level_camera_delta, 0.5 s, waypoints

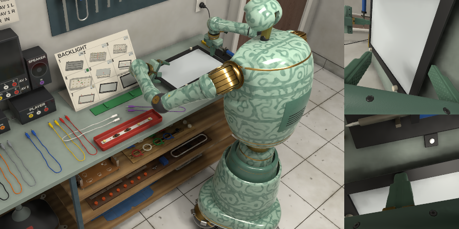R 319 1265 1963, 7 99 7, 67 1 -74, 0. L 24 1226 1690, 61 52 60, -40 85 -33, 99. Base. Camera 1314, 4 67 74, 100 -6 0

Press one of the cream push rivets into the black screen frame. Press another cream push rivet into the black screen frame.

R506462477501528502500 L471480519490489539501 B500500500
